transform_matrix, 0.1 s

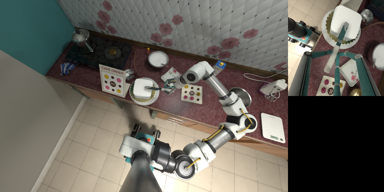R 498 -40 212, 3 36 -93, 100 -2 2, 11, tips 0 -19 199, 4 8 199, -2 8 198. Base. Camera 114 10 959, 34 12 -93, 32 -95 0
matrix: 0.009 1.000 0.026 0.498 0.934 -0.018 0.358 -0.040 0.358 0.021 -0.933 0.212; gripper: 0.011; thumb: 0.000 -0.019 0.199; index: 0.004 0.008 0.199; middle: -0.002 0.008 0.198
base: 0.000 0.000 0.000

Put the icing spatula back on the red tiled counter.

matrix: 0.009 1.000 0.027 0.497 0.934 -0.018 0.358 -0.051 0.358 0.022 -0.933 0.218; gripper: 0.074; thumb: 0.000 0.028 0.176; index: -0.044 -0.025 0.162; middle: 0.044 -0.025 0.162
